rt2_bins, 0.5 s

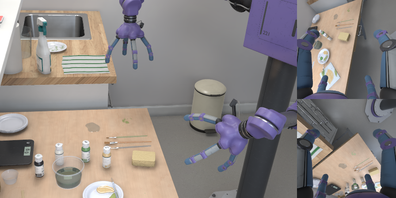R 499 -536 253, 4 10 -99, 46 88 11, 195, tips 0 -109 179, 108 0 179, 0 108 179, -108 0 179. L 729 132 228, 6 -74 -67, -97 -20 13, 195, tips 0 110 179, 110 0 179, 0 -110 179, -110 0 179. Camera 1749 825 1060, -63 -61 -48, -72 69 7

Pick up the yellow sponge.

0 156 167 115 187 105 100 4 128 130 129 125 128 129 128 125 129 131 128 129 128 128 128 128 128 128 0 128 128 128 128 128 128 128 128 128 128 128 128
